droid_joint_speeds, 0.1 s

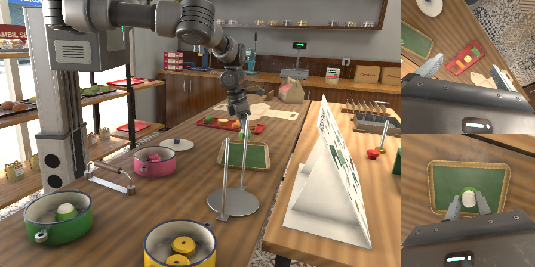R joints 89 9 -114 76 -57 -11 -31, 633 -90 106, 30 4 -95, 15 -99 0, 35. L joints 140 35 -128 126 -62 29 -170, 430 260 375, 0 -1 -100, -26 97 -1, 110. Torso joints 859. Camera 505 -1145 436, -4 95 -31, 100 5 3

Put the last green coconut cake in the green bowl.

[0.02, 0.49, 0.06, 0.76, -0.28, -0.35, 0.76, 0.69, 0.00, 0.01, 0.00, 0.00, 0.00, 0.00, -0.01, 0.00, 0.000]
